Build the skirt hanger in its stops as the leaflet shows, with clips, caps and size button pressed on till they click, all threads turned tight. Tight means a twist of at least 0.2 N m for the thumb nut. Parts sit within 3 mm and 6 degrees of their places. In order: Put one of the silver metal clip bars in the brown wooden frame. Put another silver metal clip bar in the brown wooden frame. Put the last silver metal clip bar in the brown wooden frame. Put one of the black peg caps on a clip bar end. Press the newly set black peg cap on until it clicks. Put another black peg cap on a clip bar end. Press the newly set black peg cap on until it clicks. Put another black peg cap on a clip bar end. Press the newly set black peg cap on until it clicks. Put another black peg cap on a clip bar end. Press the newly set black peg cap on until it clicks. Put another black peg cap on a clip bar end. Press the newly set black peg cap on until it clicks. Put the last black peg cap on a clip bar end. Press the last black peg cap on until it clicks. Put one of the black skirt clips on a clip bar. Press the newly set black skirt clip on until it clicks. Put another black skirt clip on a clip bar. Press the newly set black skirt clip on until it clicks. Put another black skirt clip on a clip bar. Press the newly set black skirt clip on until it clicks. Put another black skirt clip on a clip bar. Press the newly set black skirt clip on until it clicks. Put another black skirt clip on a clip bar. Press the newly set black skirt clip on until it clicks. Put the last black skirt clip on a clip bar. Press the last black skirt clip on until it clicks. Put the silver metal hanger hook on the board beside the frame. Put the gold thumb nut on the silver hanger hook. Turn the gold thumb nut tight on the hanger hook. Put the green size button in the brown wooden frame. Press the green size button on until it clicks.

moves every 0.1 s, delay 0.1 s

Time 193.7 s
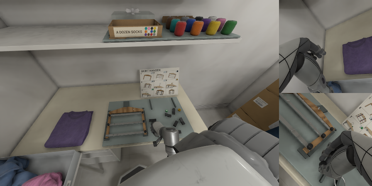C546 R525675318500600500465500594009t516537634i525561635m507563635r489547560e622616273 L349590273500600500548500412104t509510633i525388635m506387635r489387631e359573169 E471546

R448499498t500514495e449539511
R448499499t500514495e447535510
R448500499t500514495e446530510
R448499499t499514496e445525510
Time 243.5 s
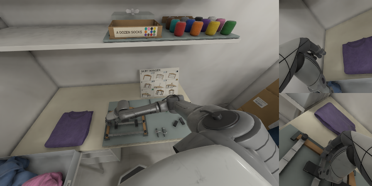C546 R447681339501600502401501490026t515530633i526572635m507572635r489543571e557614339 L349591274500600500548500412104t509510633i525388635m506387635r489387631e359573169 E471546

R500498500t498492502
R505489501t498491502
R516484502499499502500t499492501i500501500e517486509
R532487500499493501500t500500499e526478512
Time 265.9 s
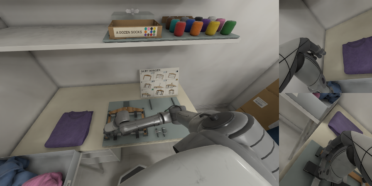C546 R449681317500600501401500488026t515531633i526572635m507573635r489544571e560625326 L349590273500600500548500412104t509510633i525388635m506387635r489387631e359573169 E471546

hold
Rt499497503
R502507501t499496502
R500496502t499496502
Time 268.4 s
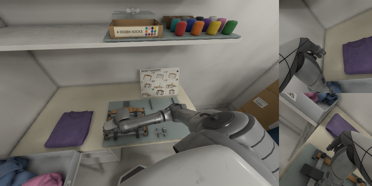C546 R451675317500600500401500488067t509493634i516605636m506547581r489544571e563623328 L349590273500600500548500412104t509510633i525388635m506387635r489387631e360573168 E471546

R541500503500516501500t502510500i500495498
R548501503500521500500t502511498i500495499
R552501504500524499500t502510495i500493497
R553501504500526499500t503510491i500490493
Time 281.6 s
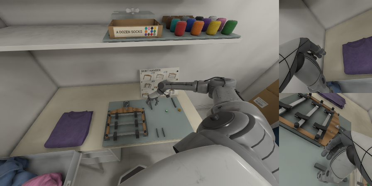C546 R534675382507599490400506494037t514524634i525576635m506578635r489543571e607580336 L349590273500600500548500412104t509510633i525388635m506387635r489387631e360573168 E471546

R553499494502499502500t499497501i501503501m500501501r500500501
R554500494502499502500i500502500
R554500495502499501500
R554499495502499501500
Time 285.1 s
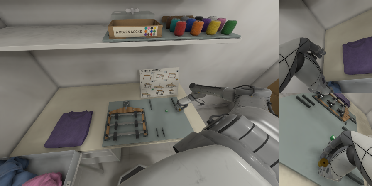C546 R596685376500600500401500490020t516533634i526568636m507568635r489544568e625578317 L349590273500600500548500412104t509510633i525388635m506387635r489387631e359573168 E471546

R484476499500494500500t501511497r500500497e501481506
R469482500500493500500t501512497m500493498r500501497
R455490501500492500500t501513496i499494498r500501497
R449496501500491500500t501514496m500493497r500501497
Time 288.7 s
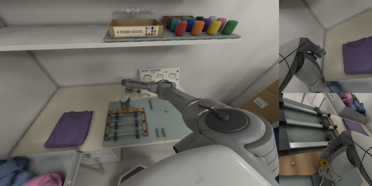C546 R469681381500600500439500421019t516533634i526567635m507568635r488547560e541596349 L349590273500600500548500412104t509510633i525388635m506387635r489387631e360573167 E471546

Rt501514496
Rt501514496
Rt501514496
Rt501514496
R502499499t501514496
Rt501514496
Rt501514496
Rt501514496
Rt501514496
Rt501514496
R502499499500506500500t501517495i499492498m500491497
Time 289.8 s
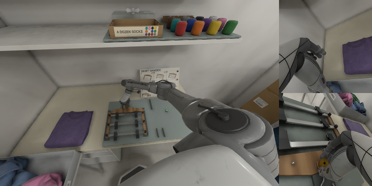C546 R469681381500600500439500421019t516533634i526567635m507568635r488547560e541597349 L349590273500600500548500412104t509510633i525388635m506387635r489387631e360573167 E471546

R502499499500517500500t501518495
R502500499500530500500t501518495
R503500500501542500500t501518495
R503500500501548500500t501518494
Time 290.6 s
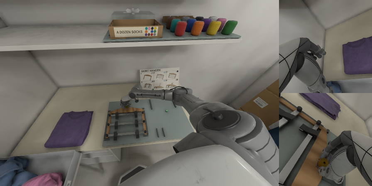C546 R469681381501600499400502504019t516533634i526567635m507568636r488547560e567606342 L349590273500600500548500412104t509510633i525388635m506387635r489387631e360573168 E471546

R501500499502551501500t501517494
R501500499502552500500t501518494
R501500499501552500500t501518494
R501500499501552500500t501517495
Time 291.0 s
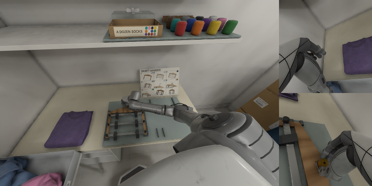C546 R469681381500600499429501570018t516533634i526567635m506568635r488547560e566626324 L349590273500600500548500412104t509510633i525388635m506387635r489387631e360573168 E471546

R501500499501553499500t501517495
R501500499501553499500t501517495e444512477
R501501499501552499500t501517494e450498497
R501500499501552498500t501517495e451490507
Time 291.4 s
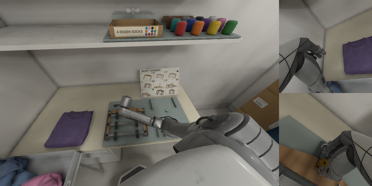C546 R469681381499600499499501600018t516533634i526567635m506568635r488547560e546637309 L349590273500600500548500412104t509510633i525388635m506387635r489387631e360573168 E471546

R502500500500552498500t501517495
R501500500500552499500t501518495m500491497
R501500499500552499500t501519494m500492497e439477503
R501500499500551499500t501519494e445468512
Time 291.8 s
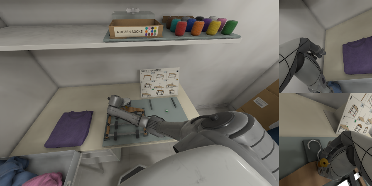C546 R469682381499600500569501572019t516532634i526566635m506567635r488547560e523632310 L349590273500600500548500412104t509510633i525388635m506387635r489387631e360573168 E471546

R501500499500551499500t501519494e453460523
R501500499499550499500t501518495e460455529
R502500500499547500500t501518495e463451530
R502500499500543500500t501518495e462446526
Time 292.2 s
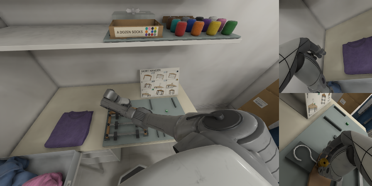C546 R469682381500600500600500505018t516533634i526567635m507567635r488547560e504617318 L350590273500600500548500412104t509510633i525388635m506387635r489387631e360573168 E471546

R502499499500528500500t501518495e472458516
R502499499500511500500t501518495
Rt501518494
Rt501518494
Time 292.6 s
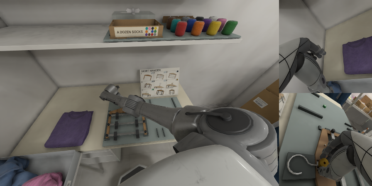C546 R469682381501600500593499463018t516533634i526567635m507568635r488547560e494602325 L350591273500600500548500412104t509510633i525388635m506387635r489387631e361573168 E471546

R503498498500500500500t501518494
Rt501518495
Rt501518495
Rt501518494
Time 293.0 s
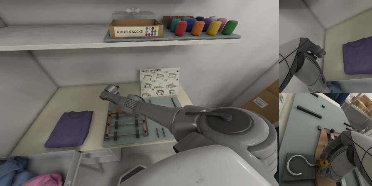C546 R469682381501600500592499462018t516533634i526567635m507567635r488547560e493601325 L350591273500600500548500412104t509510633i525388635m506387635r489387631e361573168 E471546

R503498498500500500500t501518494
Rt501518494
Rt501519494
Rt501518495
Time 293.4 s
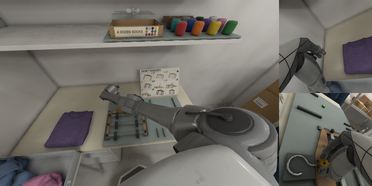C546 R469682381501600500592499462018t516533634i526567635m507567635r488547560e492600325 L350591273500600500548500412104t509510633i525388635m506387635r489387631e361573168 E471546

Rt501518495
R503498498500499501500t500509498i499496499m500496499
R502499498500498501500t500501500i500501500m500500501
R502499498500497501500t500499500m500501500
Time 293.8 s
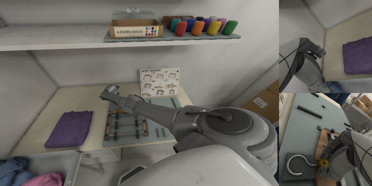C546 R469682381501600500593499463019t516532634i526567635m507568636r488547560e494601325 L350591273500600500548500412104t509510633i525388635m506387635r489387631e361573168 E471546

R502499498500496501500
R502500499500490500500t500499500i500500499m500501499
R502499499500481500500i500501500
R502499499500470501500t499496500i500505500m500505500
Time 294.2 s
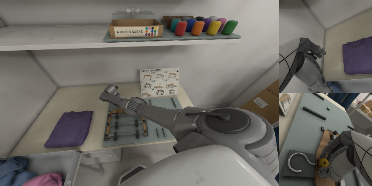C546 R469682381500600499597499474023t515531634i526569635m507570636r488547560e497606324 L350591273500600500548500412104t509510633i525388635m506387635r489387631e361573168 E471546

R503499500501459501500t499493499i500508500m500509499r500498505
R502499499501452500500i500506500r500499505e548532496
R502500499500449500500t500497500m500503500r500499506
R502501499500449500500r501499506
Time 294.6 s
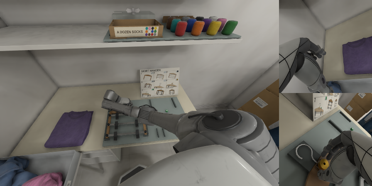C546 R469681381500600500594500535037t514525634i526576635m507578635r488546564e514621321 L350590273500600500548500412104t509510633i525388635m506387635r489387631e360573168 E471546

R501500500500449500500e556510510
R501500500500449500500r501498504
R501500500499449501500r500499502e557494517
R501499500499449501500
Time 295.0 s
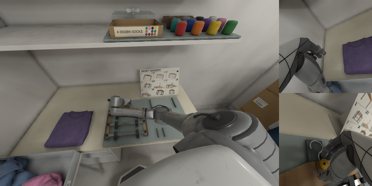C546 R469682381501600500543499590036t514524634i526576635m507577635r490544570e537626325 L349590273500600500548500412104t509510633i525388635m506387635r489387631e360573168 E471546

R502499500500449501500e553481520
R501499500500449501500
R501499501499449501500
R501498501499449502500e534465525
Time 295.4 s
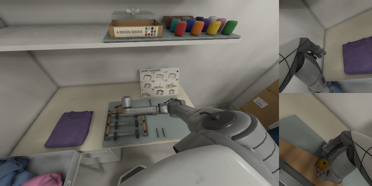C546 R469682381502600501469500595036t514524634i526576635m507577635r489543571e559619333 L349591273500600500548500412104t509510633i525388635m506387635r489387631e360573168 E471546

R501498501499449502500
R501498500498449501500
R500498500498449501500e492436540
R500497502499459502500
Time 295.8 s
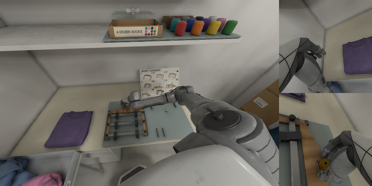C546 R468682380502600500412502547036t514524634i526576635m507577635r489543571e569602344 L349590273500600500548500412104t509510633i525388635m506387635r489387631e360573168 E471546

R502495505499476502500
R502496502499486501500
R501497501499489500500
R501498500500490500500
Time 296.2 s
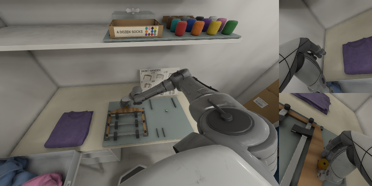C546 R469682381500600500401500512036t514524634i526576635m507577635r489543571e563582355 L349591273500600500548500412104t509510633i525388635m506387635r489387631e360573167 E471546

R501498502500491500500e470471511
R501499501500491500500e471475508
R500498499500491499500e484491503
R500498496500490499500
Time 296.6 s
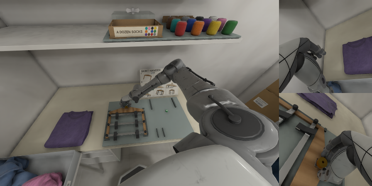C546 R469682382500600501400500498036t514524634i526576635m507577635r489543571e552570360 L349591273500600500548500412104t509510633i525388635m506387635r489387631e360573167 E471546

R501498497500489500500
R502498499500483500500
R502499499500471499500
R501500499499462500500e476529491
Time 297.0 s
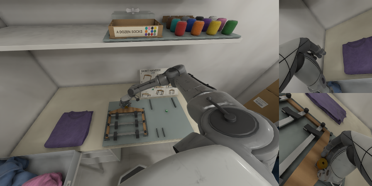C546 R469682382500600501403501476036t514524634i526576635m507577635r489543571e554577358 L349590273500600500548500412104t509510633i525388635m506387635r489387631e360573168 E471546

R500500499499455500500
R500499498500454500500
R501498498500471500500
R501498499500489499500
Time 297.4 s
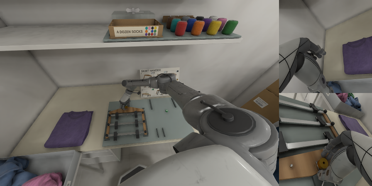C546 R469682381499600500435499424036t514524634i526576635m507577635r489543571e542587354 L349590273500600500548500412104t509510633i525388635m506387635r489387631e361573167 E471546

hold
hold
hold
hold
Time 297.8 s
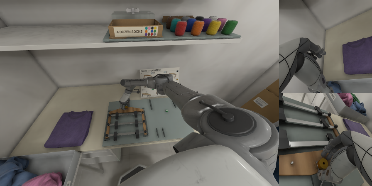C546 R469681381500600500439500421036t514524634i526576635m507577635r489543571e537587354 L349590273500600500548500412104t509510633i525388635m506387635r489387631e360573167 E471546

hold
R501500500
hold
hold
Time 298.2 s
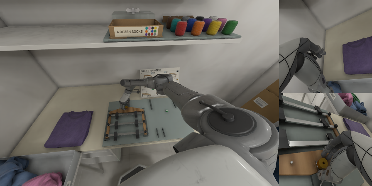C546 R469682381500600500439500421036t514524634i526576635m507577635r489543571e537587353 L349590273500600500548500412104t509510633i525388635m506387635r489387631e360573167 E471546

hold
R503498499t501503500i500497500m500496500
Rt501505500i500496500m500495500
R503498499i500496500m500495500
Rt501504500i500496500m500495500
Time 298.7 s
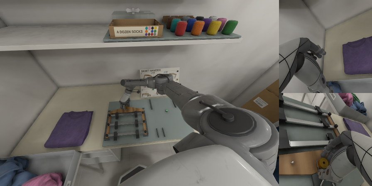C546 R469682381500600500439500421029t515528634i526573635m507573635r489543571e538587353 L349590273500600500548500412104t509510633i525388635m506387635r489387631e360573167 E471546

Rt501504500i500496500m500495500
Ri500496500m500495500
Rt501504500i500496500m500495500
Rt500500499i499500500m500499500
R501499499500501500500t501507498i499498499m500497498r500500499
R501500499500506500500t501514496i499495498m500494497r500500497
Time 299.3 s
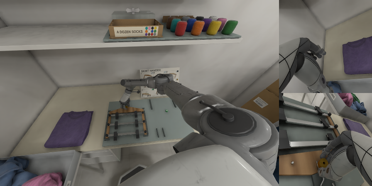C546 R469681381500600500439500421022t515531634i526569635m507568636r489543571e538587354 L349590273500600500548500412104t509510633i525388635m506387635r489387631e360573167 E471546

R501500500500524500500t502519495i499492498m500491496e525494503
R502499500500542500500t502518495r500500497
R503499500501543501500t501515496m500493497r500500497e539483507
R502499500501537501500t501516495i498492498m499492497r500500497
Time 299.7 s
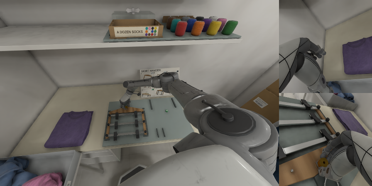C546 R469682381501600500416501446019t516533634i526568635m507567635r489544568e549585355 L349591273500600500548500412104t509510633i525388635m506387635r489387631e361573167 E471546

R501500500501534501500t501517495r500500497
R500500500500527501500t501517495r500501497e494467509
R500499499500517502500t501517495m500492497r500501497e489476507
R500499499500512501500t501517495r500501497e509505498
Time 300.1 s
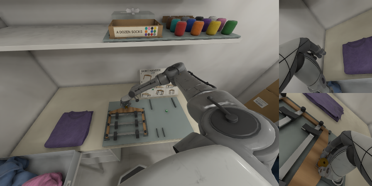C546 R469682382501600500400501492019t516533634i525568635m506567635r489544564e553572359 L349590273500600500548500412104t509510633i525388635m506387635r489387631e360573168 E471546

R500499498500511501500t501517494m500493497r500501498
R502499499500512501500t501517495
R502500499501513501500t501517495r500502499
R501500499501513500500t500517495i499492497
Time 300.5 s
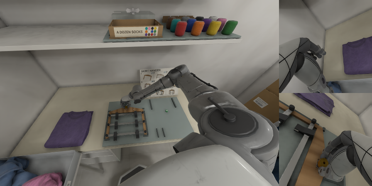C546 R469682381500600499400500509019t516533634i525568635m506567635r489545561e560578356 L349591273500600500548500412104t509510633i525388635m506387635r489387631e360573167 E471546

R501499500500512500500t500517495
R501500500500512500500t500516495
R501500499501522500500t500517495
R501500499501539500500t500515495i499493498m500494497
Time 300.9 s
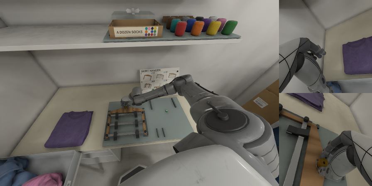C546 R469682381501600499404501528019t516533634i526568635m506567635r489547560e567590351 L349591273500600500548500412104t509510633i525388635m506387635r489387631e360573168 E471546

R502500500501550501500t500517495m500493497
R502500500501554501500t500517495
R501500500501555500500t500517495i498492498
R501500501501554499500t500517495
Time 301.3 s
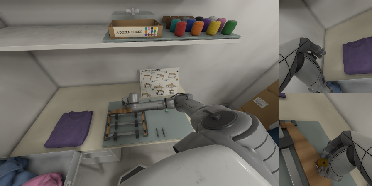C546 R469682381500600499442501581019t516533634i526568635m506567635r489547560e568613336 L349591273500600500548500412104t509510633i525388635m506387635r489387631e360573168 E471546

R501500501501554499500t500517495e450528477
R502500500501554499500t500518495i499493498m500494498
R502500500500554498500t500518494
R502500500500554498500t500519494i499494498e435502487
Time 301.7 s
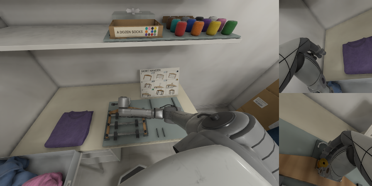C546 R469682382498600500518501598019t515532634i526567635m506566635r489547560e549627325 L349591273500600500548500412104t509510633i525388635m506387635r489387631e360573168 E471546

R501500500500554498500t500519494e436492494
R501500500500554498500t500519494
R501500500500554499500t500519494
R501500500500553499500t500519494
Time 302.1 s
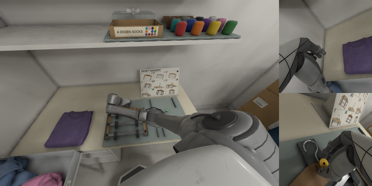C546 R469682382499600500584501555019t515531634i526566635m506566635r489547560e523625320 L349590273500600500548500412104t509510633i525388635m506387635r489387631e360573168 E471546

R501500500499549499500t500519494
R501500500499543499500t500519494
R501500499499538499500t500519494e457446517
R502499499500525500500t499518494
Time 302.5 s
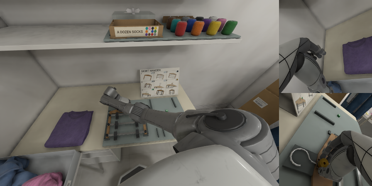C546 R469682382500600500599500485018t516532634i526567635m506566635r489547560e500611322 L350590273500600500548500412104t509510633i525388635m506387635r489387631e361573169 E471546

R503499499500511500500t499517495
Rt499517495
Rt499517495
R502498498500500500500t499517495
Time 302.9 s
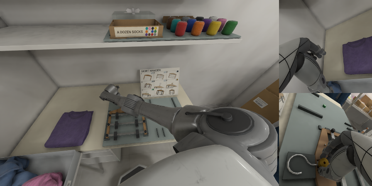C546 R469682382501600500593499463018t516533634i526568635m506567635r489547560e493601325 L350591273500600500548500412104t509510633i525388635m506387635r489387631e361573168 E471546

Rt499517495
R503499499t499517495
Rt499517495
Rt499516495
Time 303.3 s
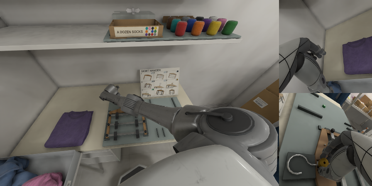C546 R469682381501600500593499462018t516533634i526568635m506567635r489547560e492600325 L350590273500600500548500412104t509510633i525388635m506387635r489387631e361573168 E471546

Rt499508498i499497499m500497499
R503499499499499501500t500499500i499500500m500500501
R503499498499497501500i500501500m500501500
R503499498500495501500
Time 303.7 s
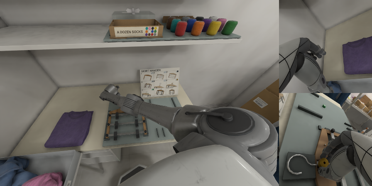C546 R469682382501600500593499463020t516532634i526568635m506568635r489547560e492600325 L350591273500600500548500412104t509510633i525388635m506387635r489387631e361573168 E471546

R502499498500489501500t500500499i501501500m500501499
R502499498500480501500t500499500i500502500m500502500e522525496
R502498499500468501500t499495500i500505500m500506500r500499501
R502498499499457500500t499493500i500506500m500508500r500498505e543532498
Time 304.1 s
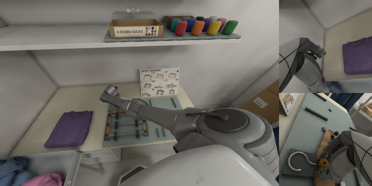C546 R469682381500600500598500479024t515530633i526570635m506569635r489547560e500610323 L350591273500600500548500412104t509510633i525388635m506387635r489387631e361573168 E471546

R502499499499451500500r500499506
R501501499499449500500t500498500i500503500m500503500r500499506
R501501499500449500500r500499506
R501500499500449501500
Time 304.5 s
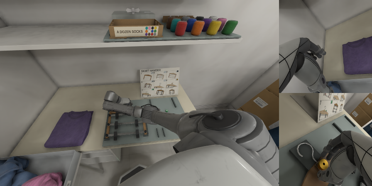C546 R470681382500600500589500546037t514523634i526576635m506577635r489545566e521622323 L349590273500600500548500412104t509510633i525388635m506387635r489387631e360573168 E471546

R501499499499448501500r500499503
R501499500499448500500e556492517
R501500500500449501500
R501500500499449501500e551480520
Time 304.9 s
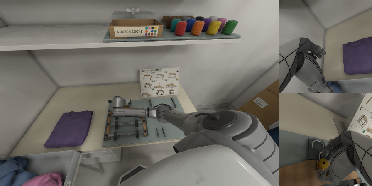C546 R469682381501600500533499594037t514524634i526576635m506577635r489544571e545624328 L349590273500600500548500412104t509510633i525388635m506387635r489387631e360573168 E471546

R501499500499449501500
R501498501499449501500e540469522
R501499500499448501500
R501498500499448501500e522457528
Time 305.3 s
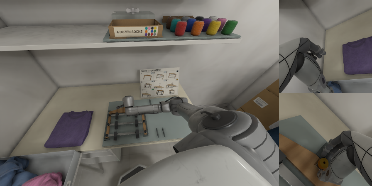C546 R469682381502600500459500591037t514524634i526576635m506577635r489544571e564614336 L349590273500600500548500412104t509510633i525388635m506387635r489387631e360573168 E471546

R500498500499448502500e507445535
R500498500498449502500
R501497502499458501500
R502496504500472501500e466440530
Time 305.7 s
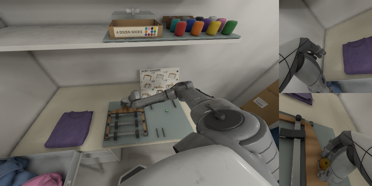C546 R468683380501600500407501537037t514524634i526576635m506577635r489544571e567593350 L349591273500600500548500412104t509510633i525388635m506387635r489387631e360573168 E471546

R501496502499480501500e456444524
R500497500499483501500e440442520
R501496503500484500500e430447512
R501495505501483500500e433460503
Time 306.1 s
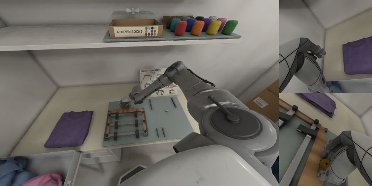C546 R469683380499600499400499501037t514524634i526576635m506577635r489544571e551570360 L349590273500600500548500412104t509510633i525388635m506387635r489387631e360573167 E471546

R501495502500473500500e444482496
R499496501500463500500e462508493
R501498499500456499500e476527491
R503500498500451499500e478541487
